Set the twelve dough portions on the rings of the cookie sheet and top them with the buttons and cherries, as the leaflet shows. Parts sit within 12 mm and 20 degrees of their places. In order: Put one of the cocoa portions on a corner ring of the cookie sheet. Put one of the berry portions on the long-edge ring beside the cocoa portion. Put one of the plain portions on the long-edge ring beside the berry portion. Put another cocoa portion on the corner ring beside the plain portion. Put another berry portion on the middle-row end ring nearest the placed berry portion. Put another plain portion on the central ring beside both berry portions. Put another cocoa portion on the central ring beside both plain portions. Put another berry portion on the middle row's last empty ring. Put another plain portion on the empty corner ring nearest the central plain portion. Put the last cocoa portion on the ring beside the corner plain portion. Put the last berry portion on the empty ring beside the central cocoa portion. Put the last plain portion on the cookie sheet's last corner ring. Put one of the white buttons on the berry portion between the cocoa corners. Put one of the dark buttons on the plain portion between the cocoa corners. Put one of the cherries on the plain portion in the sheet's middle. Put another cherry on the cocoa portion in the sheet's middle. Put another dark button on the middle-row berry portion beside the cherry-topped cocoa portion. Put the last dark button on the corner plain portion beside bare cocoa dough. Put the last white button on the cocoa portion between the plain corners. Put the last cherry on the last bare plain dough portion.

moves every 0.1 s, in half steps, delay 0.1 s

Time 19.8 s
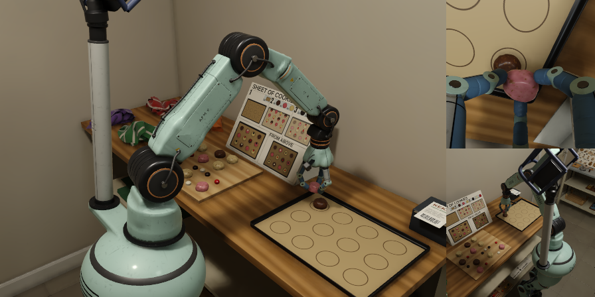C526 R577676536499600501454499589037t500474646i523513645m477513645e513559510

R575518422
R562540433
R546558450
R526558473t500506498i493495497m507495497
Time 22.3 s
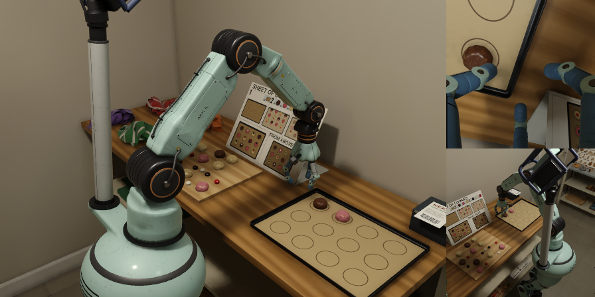C526 R559675557500600500454500589064t500460646i535520646m465520647e504557519

R429500580
R427500579
R427500579
R428500581
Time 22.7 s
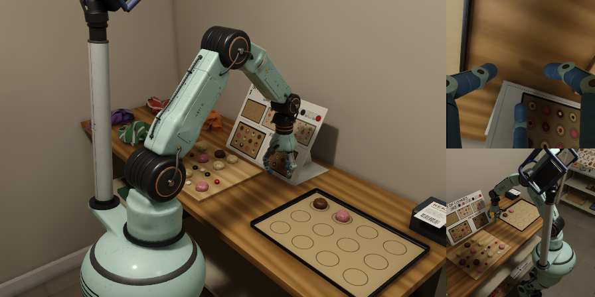C526 R543675575500600500455500589064t500460646i535520646m465520647e497556527

R428500581
R428500581
R429500580500500500500
R430500578
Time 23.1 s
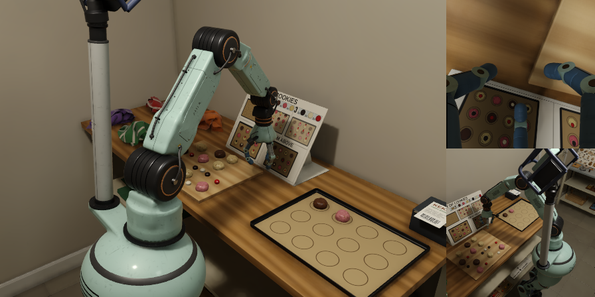C526 R527675593500600500455500589064t500460646i535520646m465520647e491559536

R430500578
R428504577
R430508578
R442518564
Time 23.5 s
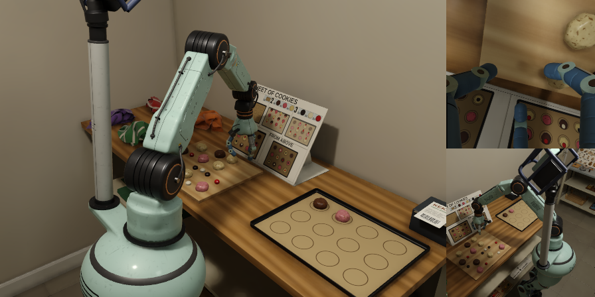C526 R511675609500600500455500589064t500460646i535520646m465520647e484564545

R458522548
R480514523
hold
R500500500
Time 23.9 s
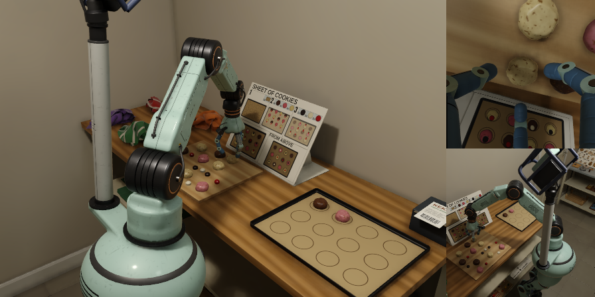C526 R504679618500600500455500589064t500460646i535520646m465520647e482568549

hold
R500504500t500505500i496498500m504497500
R500520500
R498538499i496498500m504497500
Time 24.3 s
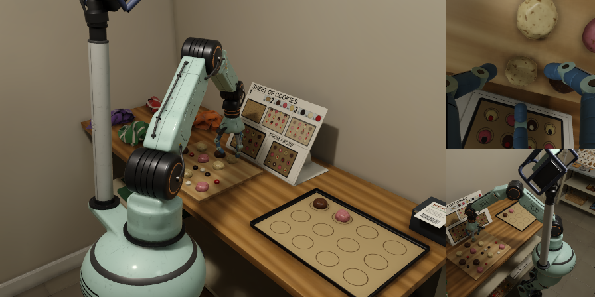C526 R504679618500600500455500589060t500462646i533519646m467519647e482569550

R498538499t500505500i496498500m504498500
R500526500i496498500m505498500
R501514498t500504500i496498500m504498500
Rt500504500i496498500m504498500
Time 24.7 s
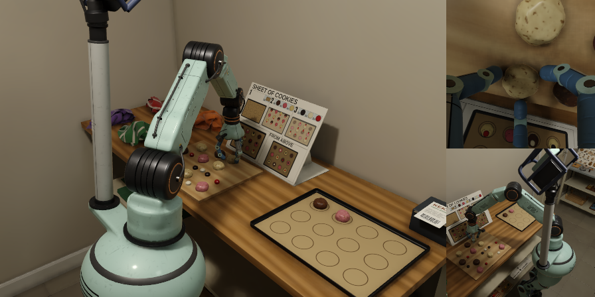C526 R504687618500600500455500589048t500468646i528516646m472516647e483572552

R500500500t500504500i496498500m504497500
Rt500504500i496498500m504497500
Rt500504500i501500500m501500500
Rt500502499i496498498m504498498
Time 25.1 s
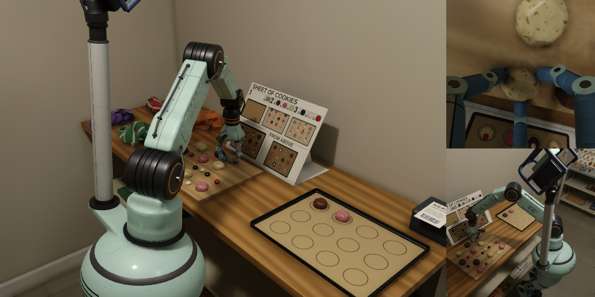C526 R504687618500600500455500589043t500472647i526515647m474515647e483572552

Rt500505498i492495497m509496497
Rt500508497i487493495m512493495
R501494498i488494496
R506470494
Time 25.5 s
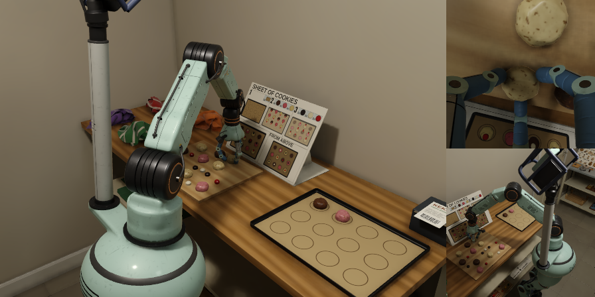C526 R504687618500600500455500589040t500473646i525514646m476514646e483571551

R516446484m510494496
R536446458
R557460433
R571478420
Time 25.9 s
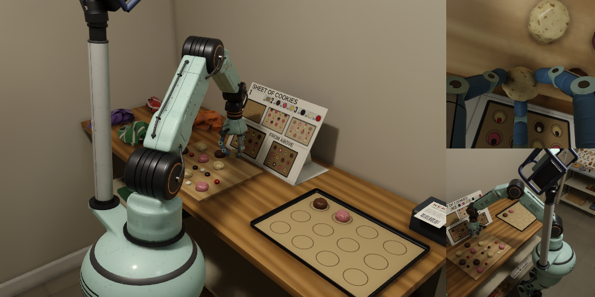C526 R509677612500600501455499589039t500473646i524514646m476514646e485563543

R571494420
R571500420
R572500419i492496497m509494496
R572500419
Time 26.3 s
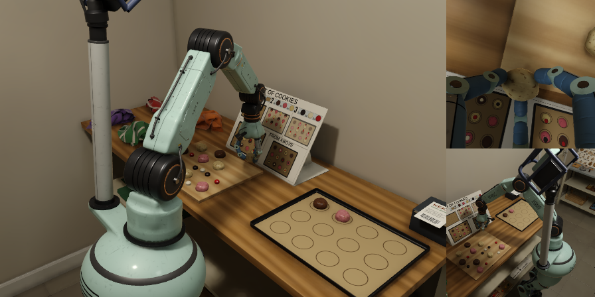C526 R527675591500600501455499589037t500473646i523513646m477514646e492558534

R571500420
R572500419
R572500419
R572500419
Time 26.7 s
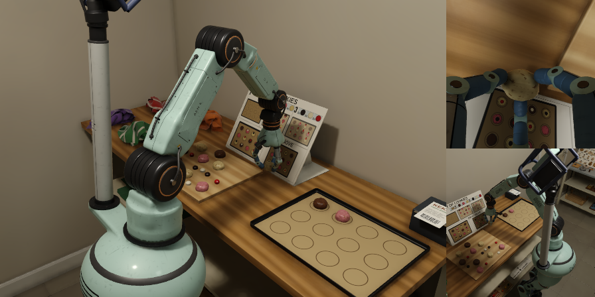C526 R543675574500600501454499589037t500474646i523513646m477513645e498556525

R571500420
R572500419
R572500419
R573500417500500500500
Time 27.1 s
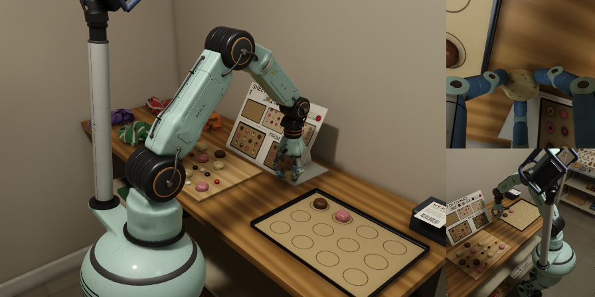C526 R559675556500600500454499589037t500474646i523513646m477513645e505556518

R571500420
R571502420
R572500419i492495497m508494497
R572500419
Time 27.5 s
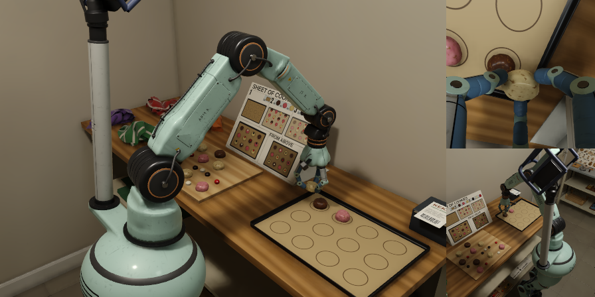C526 R573675540499600501454499589037t500474646i523513646m477513645e513559510

R572500419
R571502420
R574502420
R571510420
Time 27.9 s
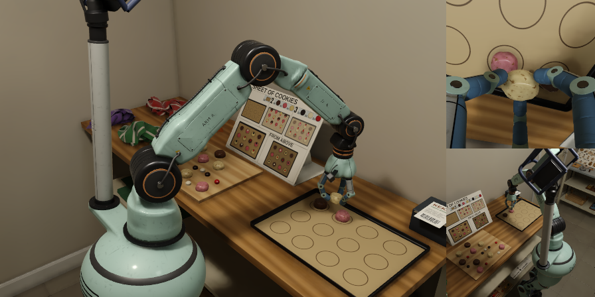C526 R589675522499600501454499589036t500474646i523513646m477512645e521565503

R567520423
R555540437
R542556452
R523558474
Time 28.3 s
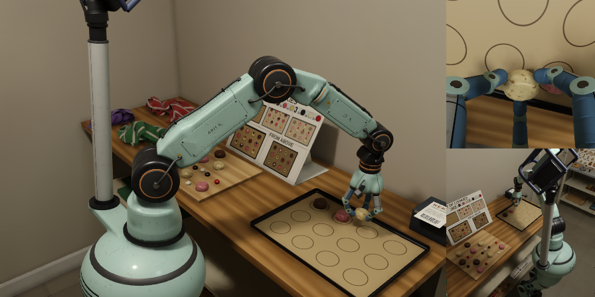C526 R602682507499600500454499589036t500474646i523513646m477512645e531575496

R508546490
R501524498
R499508502
hold
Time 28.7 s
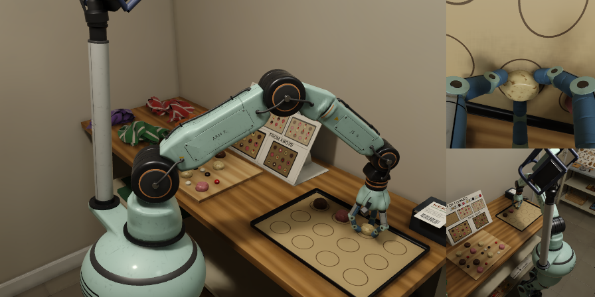C526 R604690505500600500454500589036t500474646i523513646m477513646e533579496

hold
R500502500t500505498i494497498m506497498
Rt500502499i498499499m502499499
Rt500499500i501500500m499500500
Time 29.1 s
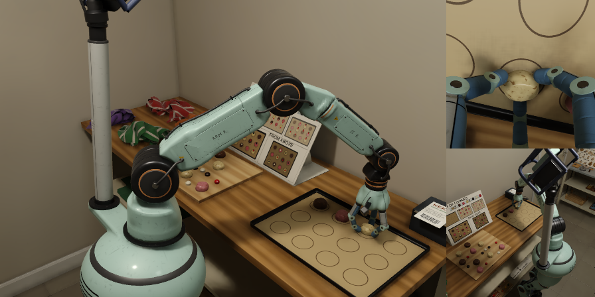C526 R604690505500600500454500589037t500474645i523513646m476513646e533578496

R499500502t500496500i503501500m497501500
R499488502t500494500i504502500m496502500
R496472503t500486501i511506501m490506500
R486448513t500489501i509506501
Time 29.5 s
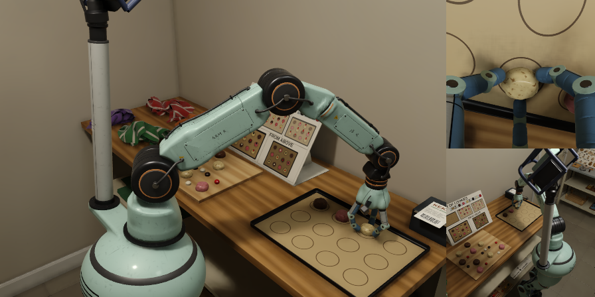C526 R604687505500600500455500589048t500468646i528516646m471515646e532577496

R474432531m494505501
R451444555
R435470574
R426488580
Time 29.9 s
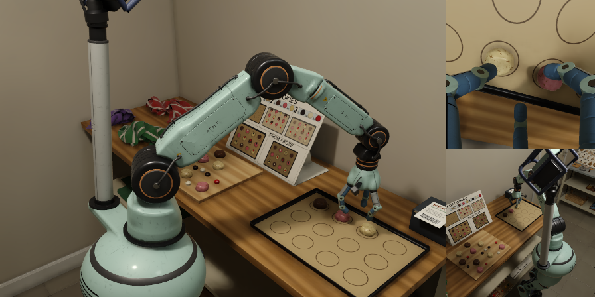C526 R594676516500600500455500589064t500460646i534520647m465520647e523566501

R425496582
R425500582
R426500585
R427498583
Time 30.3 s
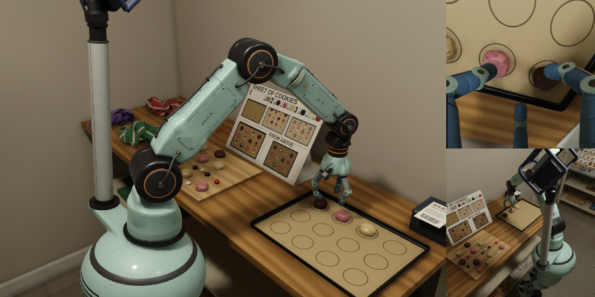C526 R578675534500600500455500589064t500460646i534520647m465520647e514560509

R425500582
R426500580
R425500582
R428498581
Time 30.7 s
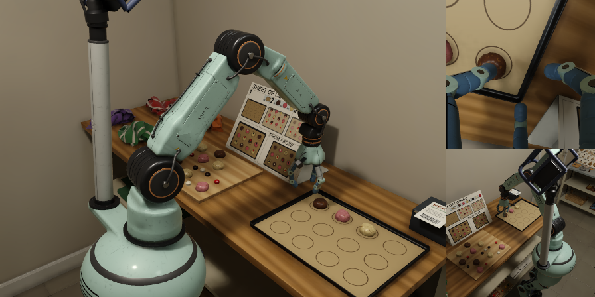C526 R562675552500600500455500589064t500460646i534520647m465520647e506556516

R428500581
R425500582
R425500582
R428500581
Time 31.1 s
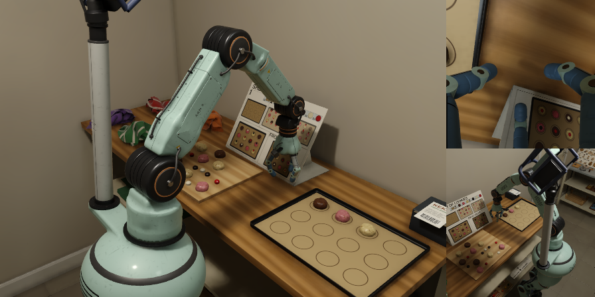C526 R545675570500600500455500589064t500460646i534520647m465520647e499556524

R428500581
R425500582
R425500582
R427500583500500500500
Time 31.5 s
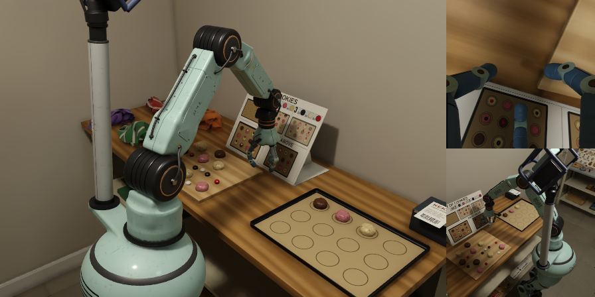C526 R529675588500600500455500589064t500460646i534520647m465520647e492557532

R427498583
R424500584
R425500582
R426502580
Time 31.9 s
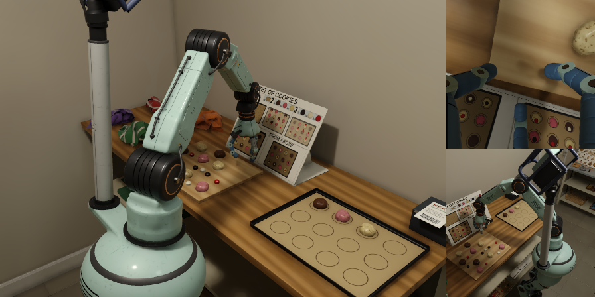C526 R513675606500600500455500589064t500460646i534520647m465520647e486562541

R427502583
R427504583
R429508580
R441516566
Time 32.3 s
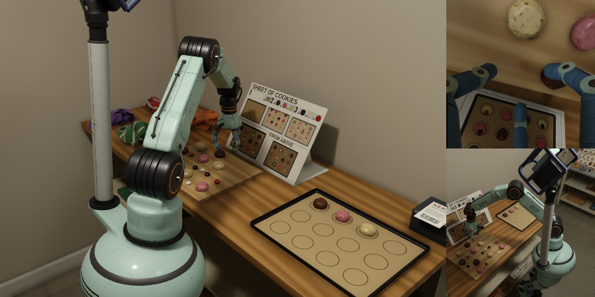C526 R497676624500600500455500589064t500460646i534520647m465520647e479569551

R454522550
R477514526
hold
R500500500
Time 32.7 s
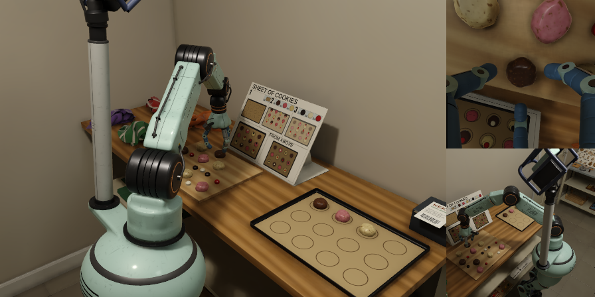C526 R491679630500600500455500589064t500460646i534520647m465520647e476574556

hold
R500504500t500505500i496497500m505497500
R500520500
R502536501t500505500i496497500
